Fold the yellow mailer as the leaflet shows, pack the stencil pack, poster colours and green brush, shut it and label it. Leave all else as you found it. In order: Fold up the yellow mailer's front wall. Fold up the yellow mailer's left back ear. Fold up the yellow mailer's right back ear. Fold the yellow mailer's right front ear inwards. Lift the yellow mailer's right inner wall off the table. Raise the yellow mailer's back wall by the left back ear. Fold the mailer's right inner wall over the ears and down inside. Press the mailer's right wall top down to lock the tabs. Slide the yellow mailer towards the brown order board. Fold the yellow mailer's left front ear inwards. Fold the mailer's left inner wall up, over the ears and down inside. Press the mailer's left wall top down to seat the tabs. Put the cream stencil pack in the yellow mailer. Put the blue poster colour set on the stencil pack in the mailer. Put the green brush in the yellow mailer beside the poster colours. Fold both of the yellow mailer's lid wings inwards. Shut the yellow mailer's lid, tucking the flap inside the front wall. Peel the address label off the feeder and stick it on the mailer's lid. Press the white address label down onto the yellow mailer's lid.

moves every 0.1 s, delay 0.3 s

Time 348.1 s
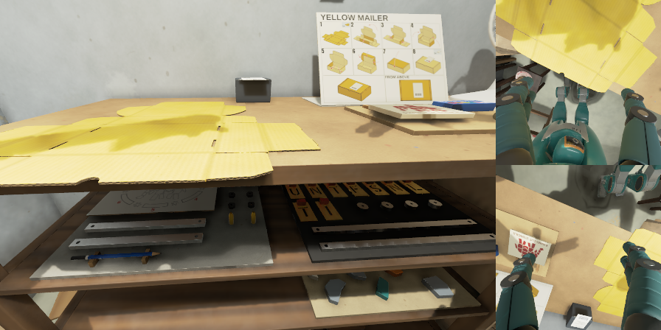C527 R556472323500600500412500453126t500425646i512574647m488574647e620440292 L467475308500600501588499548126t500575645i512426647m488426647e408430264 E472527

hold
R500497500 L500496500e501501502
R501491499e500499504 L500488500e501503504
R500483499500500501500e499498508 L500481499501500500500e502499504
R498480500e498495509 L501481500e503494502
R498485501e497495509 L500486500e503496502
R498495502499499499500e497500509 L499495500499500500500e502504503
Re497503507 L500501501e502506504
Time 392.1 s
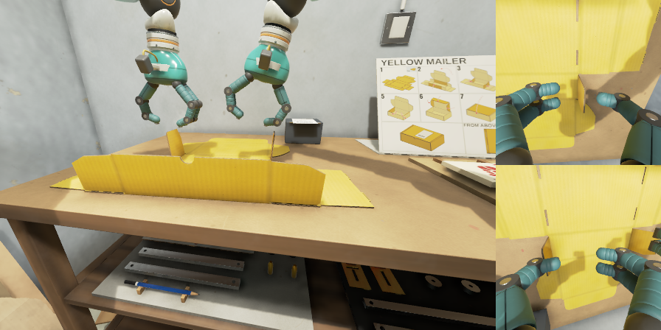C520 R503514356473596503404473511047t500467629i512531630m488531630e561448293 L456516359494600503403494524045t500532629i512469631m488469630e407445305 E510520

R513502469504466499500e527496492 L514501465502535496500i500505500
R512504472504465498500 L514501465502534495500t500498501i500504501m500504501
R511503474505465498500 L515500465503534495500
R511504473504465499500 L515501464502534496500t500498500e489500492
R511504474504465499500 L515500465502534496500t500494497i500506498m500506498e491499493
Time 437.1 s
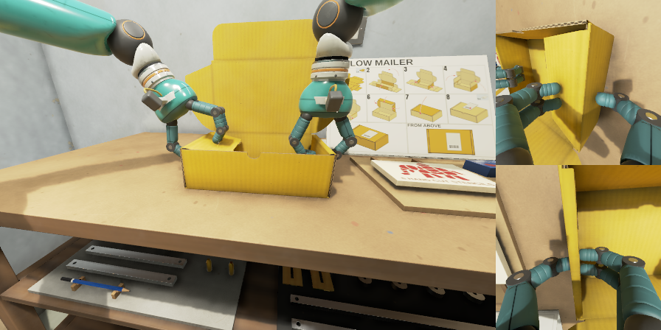C520 R534531341498600501401498517004t500487629i512507630m488508630e577441289 L479527346551586493415551512045t500532629i512470630m488470630e396463302 E510520

L497514501502500516500t500496499
L496512502502500515500
L496509502501500513500i500503499m500503499
L495507501501500511500t500499500
L495505501501500509500t500499500
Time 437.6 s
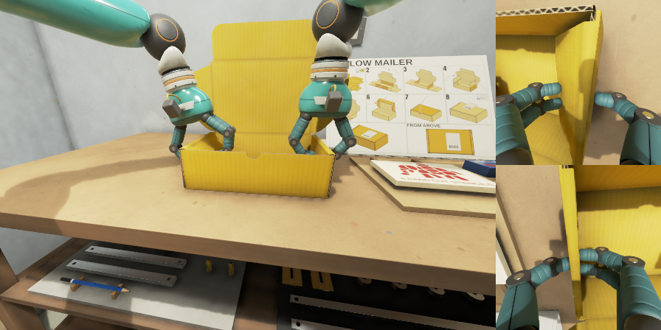C520 R534531341498600501401498517004t500487629i512508630m488508630e577441289 L479534346523597497404523514039t500528629i512471630m488471630e406460307 E510520

L497503501501500505500t500498500i500503500m500503500
L499501501500500502500t500498500m500503500
L499500501t500497500i500503500m500504500
L500499501t500497499i500504499m500504499
L500499501t500496499i500504499m500505499
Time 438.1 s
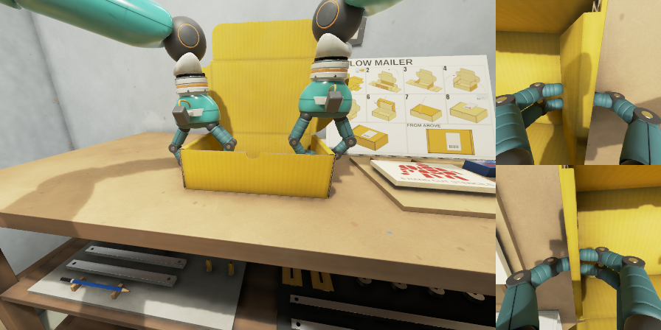C520 R534531341498600501401498517004t500487629i512508630m488508630e577441289 L476536346507600499401507514035t500526628i512474630m488474629e410459309 E510520

L499499501t500496499i500505499m500505499
L499499501t500496499i500505499m500505499
Lt500496499i500505499m500506499
R500501501500500500500 L500501501t500496499i500505499m500506499
Lt500496499i500506498m500506498
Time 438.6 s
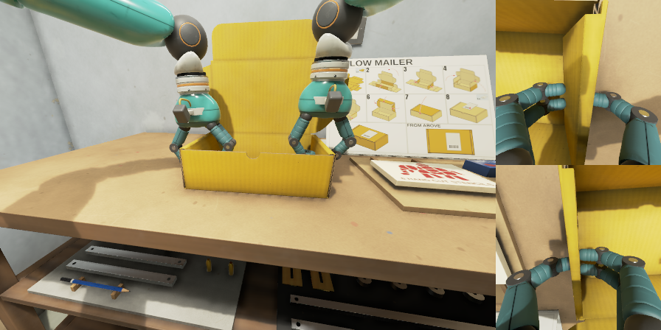C520 R534531341498600501401498517004t500487629i512508630m488508630e577441289 L476535346507600499401507514027t500521627i512477630m488477629e410459309 E510520

Lt500495498i500506498m500507498
R500501500 Lt500494498i500507498m500508498
Lt500493498i500507498
L500501500t500492497i500508497m500508497
R500504500 Lm500509497
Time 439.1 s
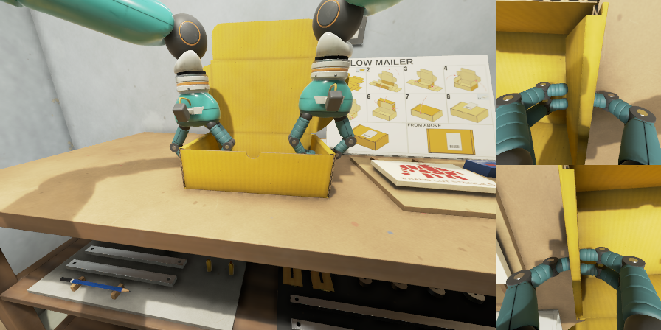C520 R534531341498600501401498517004t500487629i512508630m488508630e577441289 L476535346507600499401507514022t500519627i512480629m488480629e410459309 E510520

R500508499 Lt500491496i500509496m500510496
R500509499499500499500 Li500510496
Lt500489495m500510496
hold
L500501501t500488494i500511495m500511495
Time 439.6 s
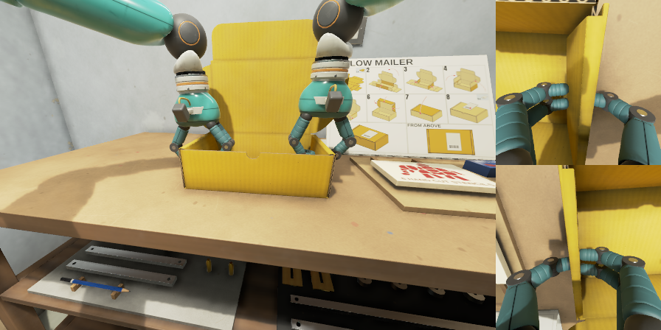C520 R534531341498600502401498517004t500487629i512508630m488508630e577441289 L476535346507600499401507514021t500519628i512480630m488481630e410459309 E510520

hold
hold
Lt500487493i500512495m500513494
hold
Lt500486493i500512495
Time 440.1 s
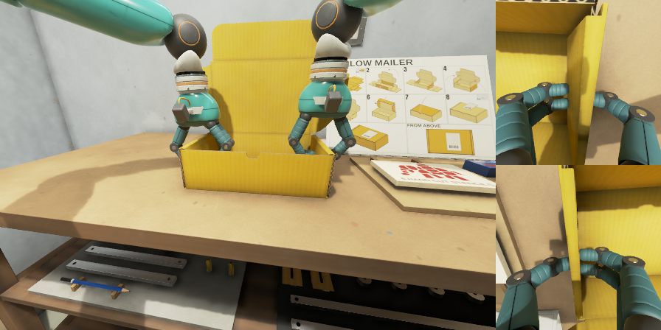C520 R534531341499600501401498517004t500487629i512508630m488508630e577441289 L476535346507600499401507514020t500518628i512481630m488481630e410459309 E510520

Lt500485492m500512494
hold
L503500500t500485491i500511495m500511495
Lt500484491m500511495
Lt500484491i500510496m500511495
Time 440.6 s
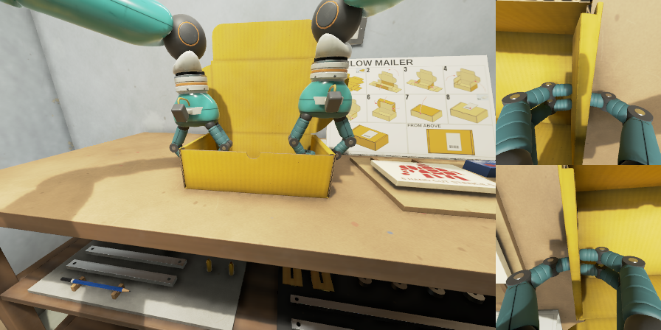C520 R534531341499600501401499517004t500487629i512508630m488508630e577441289 L476535346506600499401507514011t500515627i512487629m488487629e410459309 E510520

Lt500484491i500509496
L505498500t500483490m500510495
L505497500t500483489i500510495
Lt500483488m500511494
Lt500483487i500511493
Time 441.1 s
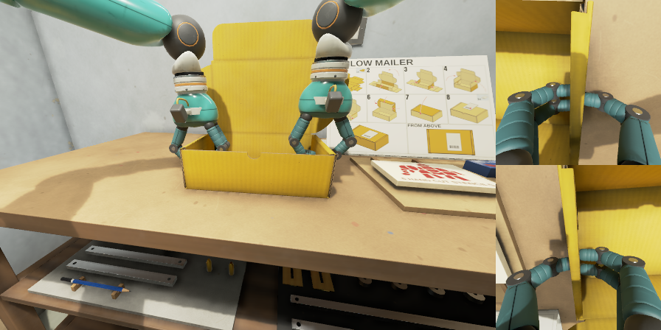C520 R534531341499600501401499517004t500487629i512508630m488508630e577441289 L475535346506600499401506514004t500512627i512491629m488491628e410459309 E510520

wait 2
L503501501t500489492i500507496m500507496
L501504501t500498499i500501500m500501500
Lt500501500i500499500m500499500
Lt500503500i500498500m500498500
Lt500504501i500496500m500496500
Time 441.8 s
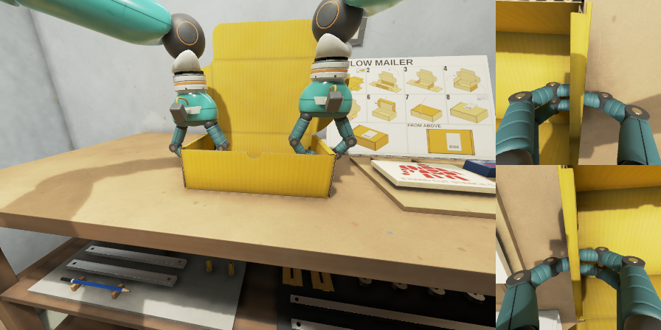C520 R534531341499600501401499517004t500487629i512508630m488508630e577441289 L475535346506600499401507514004t500512628i512490629m488490629e410459309 E510520

Lt500506501i500493500m500493500
Lt500509502i500491501m500491501
L500497501t500506501
L500482501
L501465502
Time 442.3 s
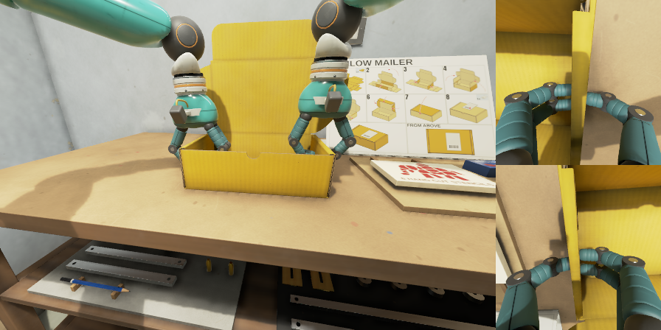C520 R534531341499600501401498517004t500487629i512508630m488508630e577441289 L475536346507600499401507514016t500518628i512485629m488485629e410460309 E510520

L504457501500500499500
L508461500499500497500e500482497
L516477498499500494500
L523496498499500492500
L517509499499500494500
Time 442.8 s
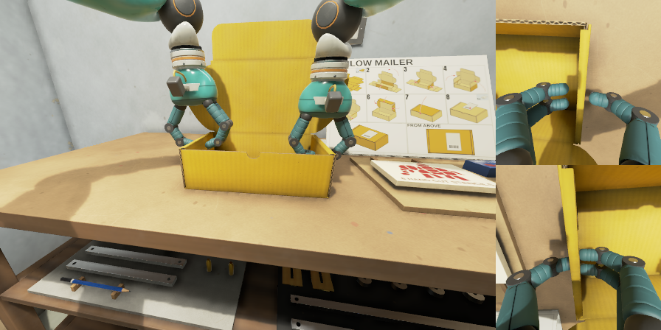C520 R534531341499600501401498517004t500487629i512508630m488508630e577441289 L477521346508600499401508514026t500523629i512479630m488480630e409452308 E510520

L506514500
L501516500
L500517500t500500501
L500517500
Lt500502504
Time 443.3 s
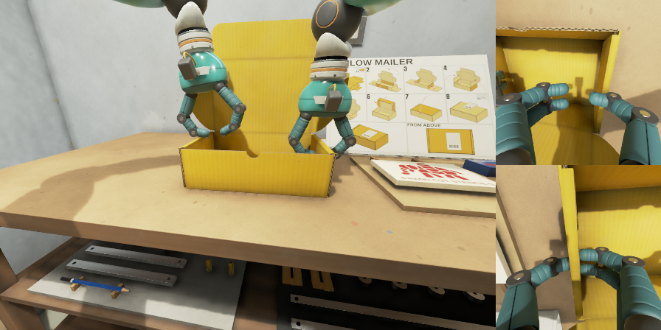C520 R534531341499600501401499517004t500487629i512508630m488508630e577441289 L484520345517599498402517514025t500522628i512479630m488480630e410454309 E510520

Lt500502505
Lt500503506
hold
L501515500t500504506
Lt500504506
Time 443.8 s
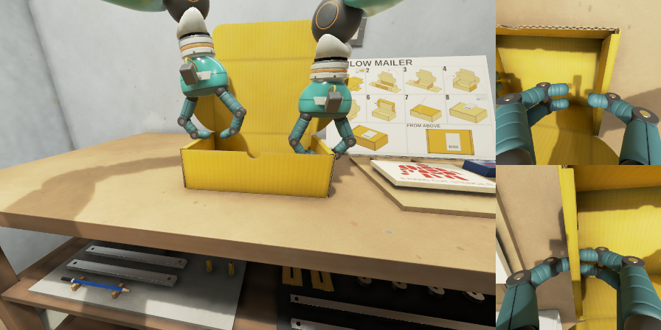C520 R534531342499600501401498517004t500487629i512508630m488508630e577441289 L483521346515599499402515514024t500521626i512479630m488480630e411454309 E510520

Rt500517490i500488493m500488493 Lt500504507
Rt500508499i500495501m500496502
Rt500476515i500530517m500531517 Lt500505507
Rt500436511i500566515m500566515
Rt500420497i500587495m500586495
Rt500440485i500566482m500558488
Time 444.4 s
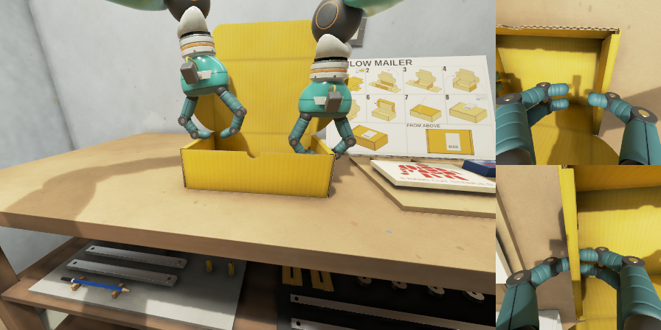C520 R534531342499600501401499517005t500486630i512508632m488509632e577442290 L484520346515599500402515514024t500521628i512479630m488480630e411454309 E510520

Rt500468483m500527487 Lt500506506
Ri500512490m500514489
Rt500494495 Lt500506507
R500498502t500503503i500497501m500499499 L500514500
R500483502i500494503m500495503 L501502500t500506507
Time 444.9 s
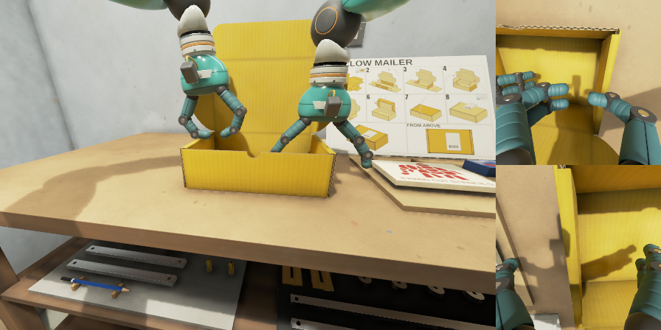C520 R534533341499600501401499517126t500402629i512600631m488594635e577442290 L484520346515599500402515513025t500521629i512479630m488480630e411454309 E510520

R501466501t500505504i500494503m500494503e503481493 L500487501498502498500t500506506
R503456499t500505505i500495503m500496503e504474489 L489474505500511499500t500505503
R509456495t500505504e510475486 L475465510502521500500t500499497
R529469488t500501501i500497502m500498501e525481482 L465468513502528502500t500496495
R549484483499501500500t500507504i500493504m500492504e539486476 L460471516503532504500t500496495
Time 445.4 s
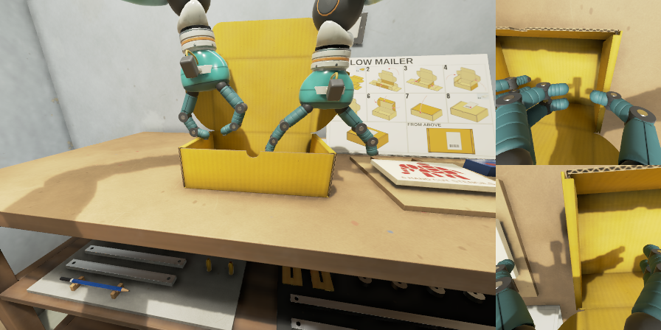C520 R534523341499600501401499517126t500404630i512593634m488593634e578434286 L483516346515599498403516517030t500527635i512479630m488480630e410452307 E510520

R560497483t500503502i500499501m500499500 L459474516503534505500t500497497
R562503487499501499500t500500501i500502499 L458474516503534505500e492490493
R562507493t500498499m500503498 L457474516503534504500e492490493
R558509498 L458475516503533504500e493490493
R547509500 L465478513503529504500e495493495
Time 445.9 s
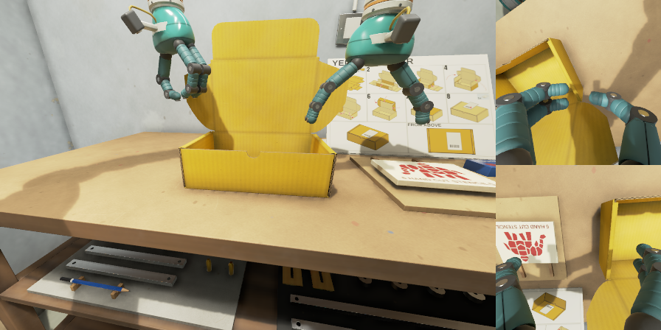C520 R556511334499600501402499518126t500410635i512588637m488588637e598429273 L463499353508600496426508567026t500523630i512479630m488480630e404446304 E510520

R535507500 L473483510503523503500e496496497
R519503501 L485491506502513502500
L495497502
R499501500500500499500
hold
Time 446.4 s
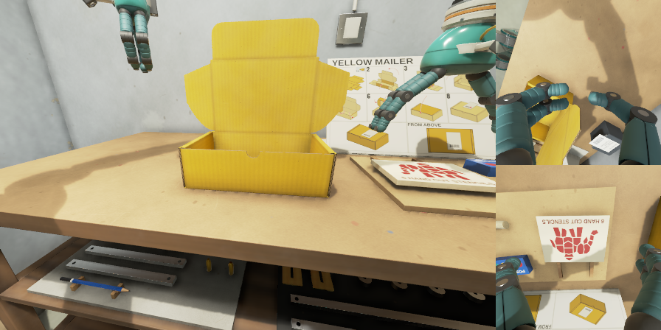C520 R582515332499600500402499518126t500408634i512590636m488591635e608432267 L444487360501600500469500595026t500522630i512479630m488480630e400443301 E510520

hold
Li500499501m500499501
Lt500506506i500493506m500493506
Lt500520514i500477515m500477515
Lt500541516i500460516m500460516
Lt500543509i500456509m500456509
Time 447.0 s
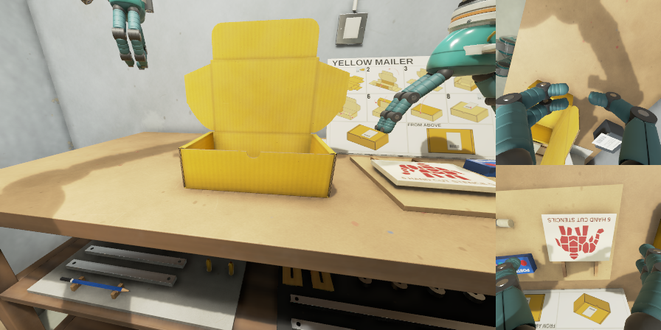C520 R583515332500600500402500518126t500408634i512590636m488591635e608432267 L443486361500600500471500596026t500522630i512479631m488479631e401443301 E510520

Lt500530501i500471501
Lt500515498i500486498m500486498
hold
hold
R499515499500501500500
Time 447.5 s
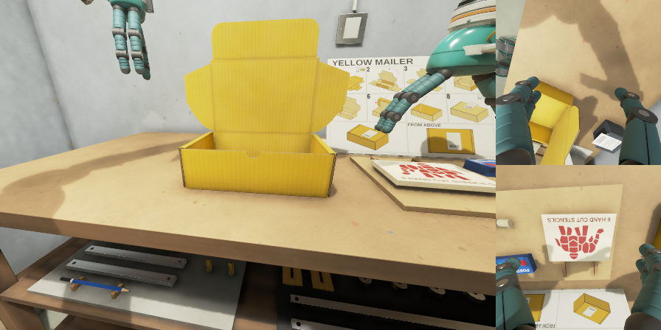C520 R583515332500600500402500518126t500408634i512590636m488591635e608432267 L443486361500600500471500596126t500571646i512429647m488428647e401443301 E510520

R498529498500502500500
R498535497500502500500e499512508
R499533497500502500500e498511508
R499529498e498511507
R499524499e499510505
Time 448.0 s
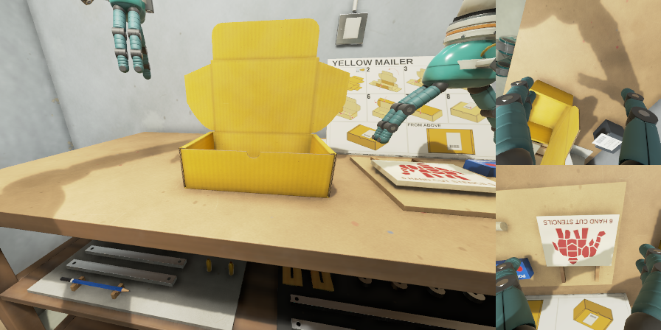C520 R582523332500600500402500520126t500408634i512590636m488591635e608436269 L443487361500600500471500596126t500575645i512426647m488426647e401443301 E510520

R500519500e499509505
R500517500e498507505
R500511499
hold
Rm500499501
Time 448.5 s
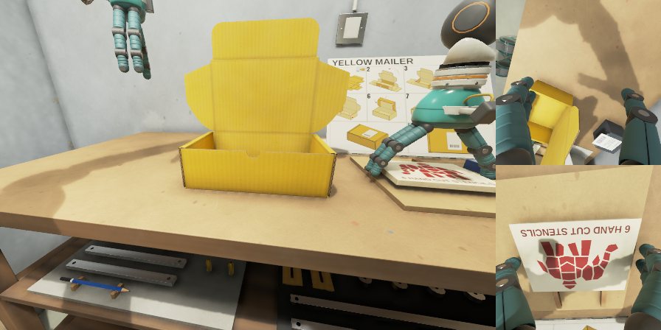C520 R582537331501600500402501521126t500408634i512591636m488591635e607441273 L443486361500600500471500596126t500575645i512426647m488426647e401443301 E510520

hold
R502502499t500505504m500500501
R501499499
R501495499t500506505m500500499
R501494500t500507505i500501500m500501499
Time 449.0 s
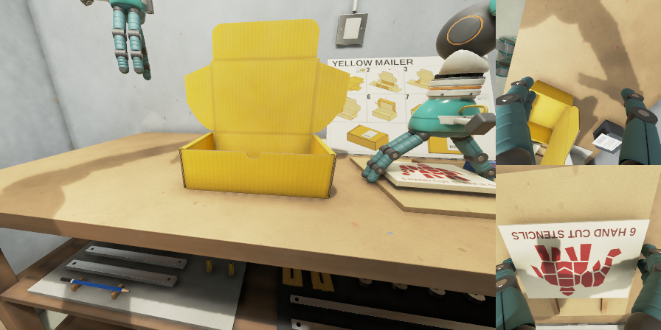C520 R581538331502600500402502521126t500407633i512592635m488592635e606441273 L443487361500600500471500596126t500575645i512426647m488426647e401443301 E510520

R501495500t500507505m500502499
R500497500t500507504i500501499m500502499
R499498500t500506504i500502499
Rt500506503i500502498
hold
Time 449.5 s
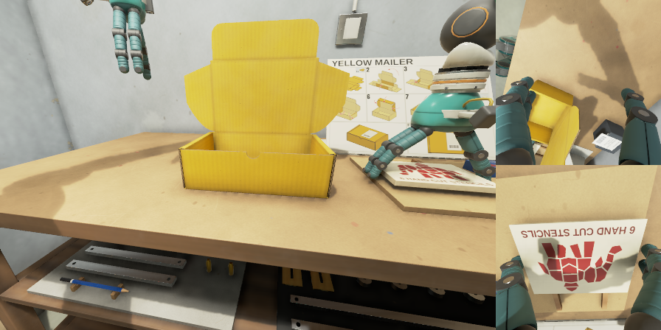C520 R582536331501600500402501521126t500415640i512593635m488594634e607441272 L443487361500600500471500596126t500575645i512426647m488426647e401443301 E510520

Rt500504502i500501499
Rt500502501
Rt500502501
Rt500502501
hold
R500498500
R500487500
R500475500
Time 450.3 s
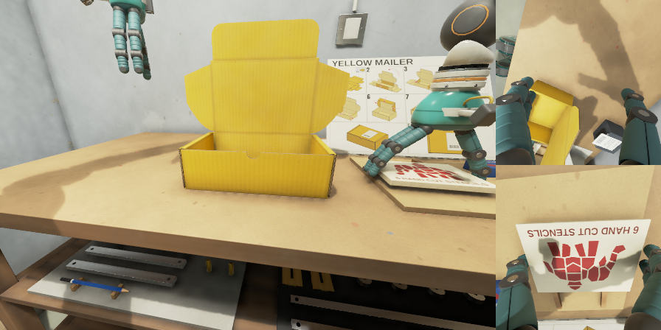C520 R582536331501600500402501521126t500420642i512595633m488594633e607440272 L443487361500600500471500596126t500575645i512426647m488426647e401443301 E510520

R496466499t500497498i500499500
R492462498t500503501i500495503m500495503e498480491
R486464497t500499500i500497502m500496502
R483470496t500500501i500495504m500495504
R489483497t500500501i500495504m500495504
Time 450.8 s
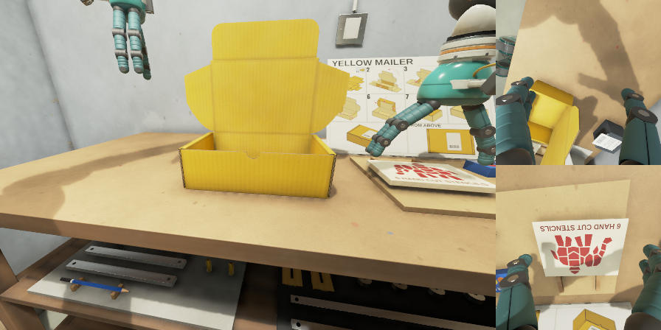C520 R580521331500600500402500521126t500421643i512593634m488593634e607434268 L443487361500600500471500596126t500575645i512426647m488426647e401443301 E510520

R497495499t500503502i500495504
Rt500504502i500494504m500494504
R500500500i500494504m500494504
Rt500502501i500494504
Ri500495503m500495503
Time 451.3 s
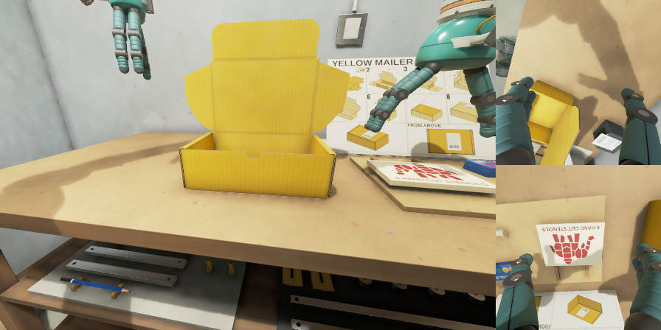C520 R575513329500600500402500521126t500423645i512586640m488586639e606430267 L443487361500600500471500596126t500575645i512426647m488426647e401443301 E510520

Rt500501500i500494503m500495503
Rt500502500i500494503m500495503
Rt500498499m500495503
Rt500496498i500496502m500495502
Ri500497501m500495501
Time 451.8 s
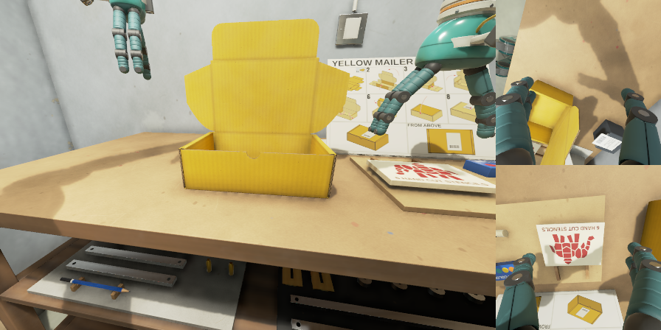C520 R575513329500600500402500521126t500426646i512577645m488578644e606430267 L443487361500600500471500596126t500575645i512426647m488426647e401443301 E510520

Ri500494501m500496501
Ri500494500m500494500
Ri500495500m500494500
Ri500496500m500495500
Ri500495500m500495500
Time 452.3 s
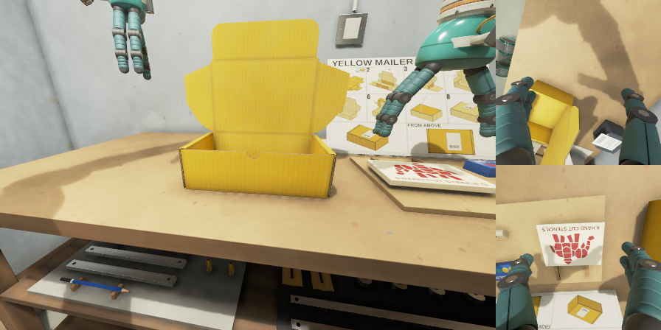C520 R575513329500600500402500521126t500422644i512569647m488570647e606430267 L443487361500600500471500596126t500575645i512426647m488426647e401443301 E510520

Ri500495500m500495500
Ri500496500m500495500
Ri500496500m500495500
Ri500496500m500495500
Ri500495500m500495500
Ri500495500m500495500
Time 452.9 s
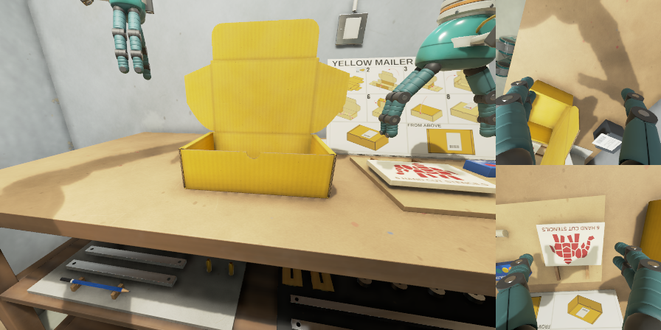C520 R575513329500600500402500521122t500422644i512561647m488560647e606430267 L443487361500600500471500596126t500575645i512426647m488426647e401443301 E510520

Ri500495500m500495500
Ri500495500m500495500
Ri500495500m500495500
Ri500495500m500495500
Ri500495500m500495500
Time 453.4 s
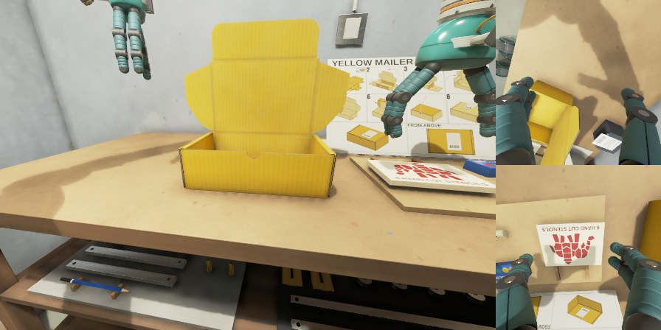C520 R575513329500600500402500521114t500422644i512554647m488553646e606430267 L443487361500600500471500596126t500575645i512426647m488426647e401443301 E510520

Ri500495500m500495500
Ri500495500m500495500
Ri500495500m500495500
Ri500495500m500495500
Ri500495500m500495500
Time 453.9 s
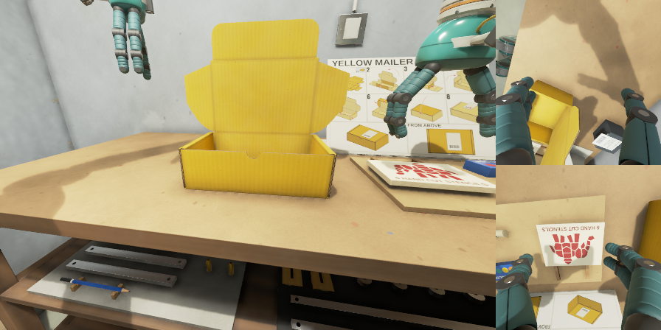C520 R575513329500600500402500521107t500422644i512546647m488545646e606430267 L443487361500600500471500596126t500575645i512426647m488426647e401443301 E510520

Rt500505501i500517500m500518500
R502501501500501500500t500508502i500524500m500527500
R504501502t500499500i500532498m500533498
R505501503t500488495i500530492m500529492
R505501503t500483490i500525488m500524488
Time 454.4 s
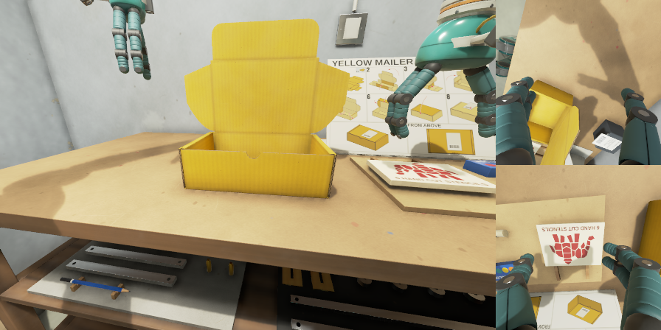C520 R575513329500600500402500522113t500426645i512556648m488556648e606430267 L443487361500600500471500596126t500575645i512426647m488426647e401443301 E510520

R505502503t500486491
R505502503
R505501503m500503498
R505501502t500499499
R503501501
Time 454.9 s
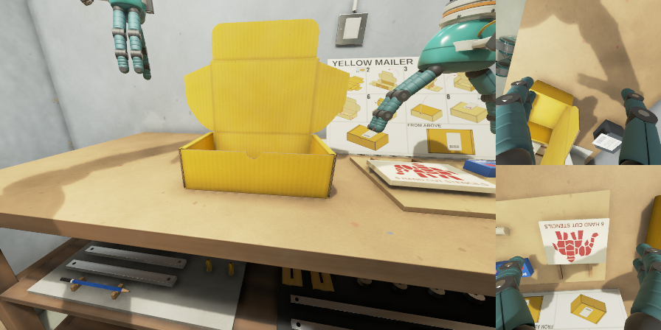C520 R578514331500600500402500522126t500409635i512590636m488590636e607431267 L443487361500600500471500596126t500575645i512426647m488426647e401443301 E510520

hold
hold
R500514500
R501529500e499510507
R501535500e499513508
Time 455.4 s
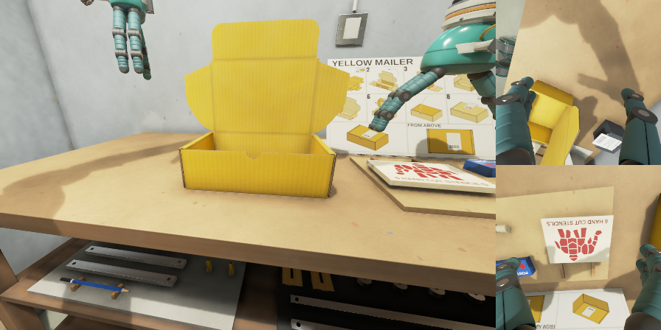C520 R580514332500600500402500522126t500408634i512591635m488591635e607432267 L443487361500600500471500596126t500575645i512426647m488426647e401443301 E510520

R501533500e498512508
R501529499
R500523500
R500520500
R500517500
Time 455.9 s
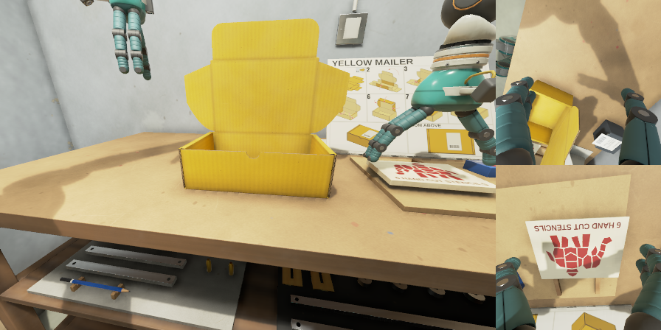C520 R580531332501600500402501522126t500408634i512591635m488591635e606438272 L443487361500600500471500596126t500575645i512426647m488426647e401443301 E510520

R500509500
R500503500
hold
hold
R501503500
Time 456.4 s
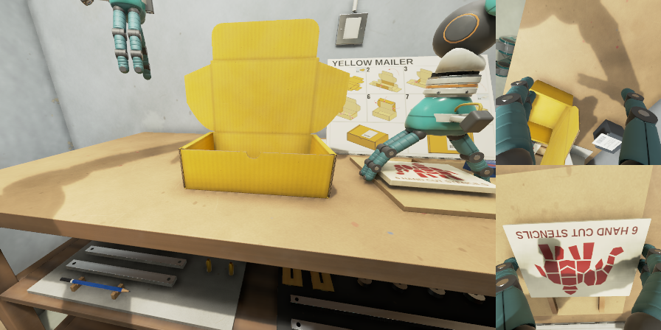C520 R580538332501600500403501522126t500407634i512591635m488591635e606442274 L443487361500600500471500596126t500575645i512426647m488426647e401443301 E510520

R501505500t500501501
Rt500502501
R501504500
hold
Rt500503502
R501502500t500505504i500497503m500496503
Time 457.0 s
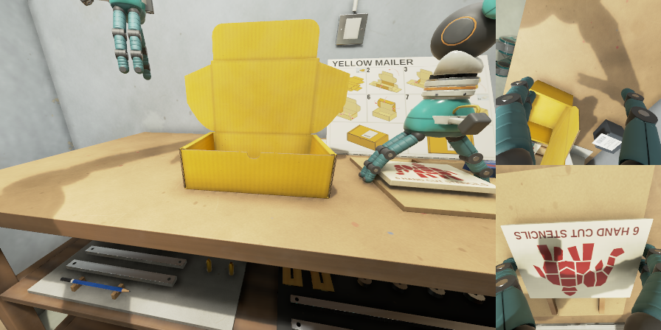C520 R580538332502600500403502522126t500407633i512591635m488591635e606442274 L443487361500600500471500596126t500575645i512426647m488426647e401443301 E510520

R501499500i500496503
R501496500t500505504i500496504m500496504
R500495500t500506504i500495503m500496503
R500495500t500506505i500494504m500500499
R500497500t500506504i500493504
R500498500t500506504i500499500
